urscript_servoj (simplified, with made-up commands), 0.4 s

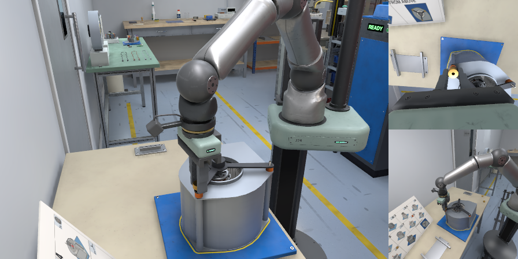R joints 26 43 -6 74 5 63 -155, 580 -311 200, 0 0 -100, -85 -53 0, 24. Torso joints 569. Base. Camera 1136 -239 586, -90 -13 -42, -13 99 -2
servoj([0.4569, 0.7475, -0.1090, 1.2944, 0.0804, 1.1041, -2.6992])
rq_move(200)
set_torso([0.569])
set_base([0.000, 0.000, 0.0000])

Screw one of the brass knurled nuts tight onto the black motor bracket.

servoj([0.3463, 0.7636, -0.2977, 1.2939, 0.2277, 1.1173, -1.8404])
rq_move(255)
set_base([0.000, 0.000, -0.0003])
